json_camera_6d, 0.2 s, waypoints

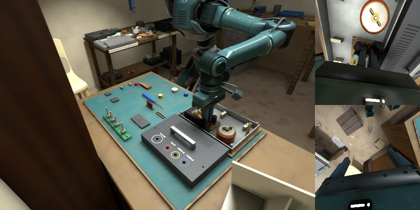R -156 -595 1137, 6 81 58, 24 55 -80, 110. L 174 51 646, 7 81 58, -79 40 -47, 9. Base. Camera 477, -6 -81 -58
{"right": {"position": [-0.156, -0.595, 1.137], "rotation": [0.968, -0.190, 0.161, 0.241, 0.553, -0.797], "gripper": 0.110}, "left": {"position": [0.174, 0.051, 0.646], "rotation": [0.614, 0.421, -0.668, -0.786, 0.402, -0.469], "gripper": 0.009}, "base": [0.000, 0.000, 0.000]}

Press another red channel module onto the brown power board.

{"right": {"position": [-0.156, -0.595, 1.137], "rotation": [0.968, -0.190, 0.161, 0.241, 0.553, -0.797], "gripper": 0.110}, "left": {"position": [0.173, 0.045, 0.642], "rotation": [0.613, 0.421, -0.668, -0.787, 0.401, -0.469], "gripper": 0.020}, "base": [0.000, 0.000, 0.000]}
